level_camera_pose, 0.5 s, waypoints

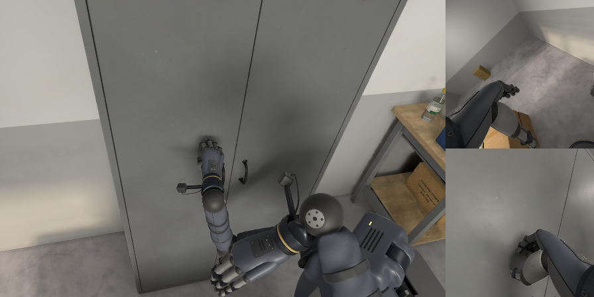R 7 879 823, -26 54 80, 17 -79 59, 31, tips 15 23 124, 21 67 125, 4 70 125, -12 71 122, -27 74 109. L 106 665 305, 0 100 0, 97 0 25, 96, tips 15 12 123, 21 -106 124, 4 -106 125, -13 -107 122, -28 -104 102. Camera 2092, 7 72 69, 100 -9 0
R502720456474554580517421559031t500500500i500500500m500500500r500500500l500500500 L526666326500600500597500525096t500500500i500500500m500500500r500500500l500500500

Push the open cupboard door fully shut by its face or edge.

R500720448474554580517421559094t500470500i499549495m500531500r500527500l500525496 L527666327500600500597500525096
